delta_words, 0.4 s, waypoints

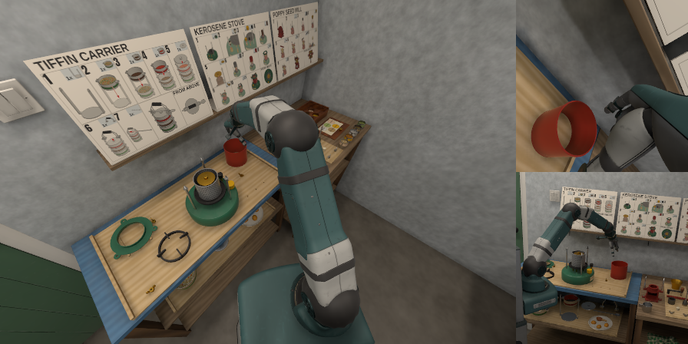R -103 554 709, 20 96 18, -66 0 75, 71, tips 15 -12 123, 15 106 124, 6 44 74. Base. Camera 773, 0 75 66, 100 0 0

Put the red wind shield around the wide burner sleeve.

R right 17 up 17 away 33 tipnear 6 cw 18 tipleft 10 close 16t500511501i500489501m500500500 B500500500
